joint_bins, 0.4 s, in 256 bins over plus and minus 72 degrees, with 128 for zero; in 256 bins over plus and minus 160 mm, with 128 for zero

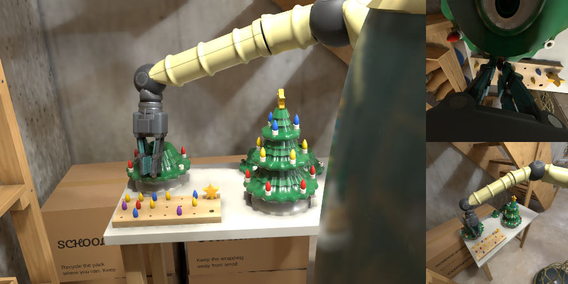R joints 102 10 61 64 -49 -74 -101, 862 77 97, -24 18 -96, -60 -80 0, 15. Torso joints 621. Base. Camera -21 276 504, 85 -37 -36, -42 -91 -6

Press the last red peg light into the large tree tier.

128 128 128 128 129 127 128 60 128 128 128 128
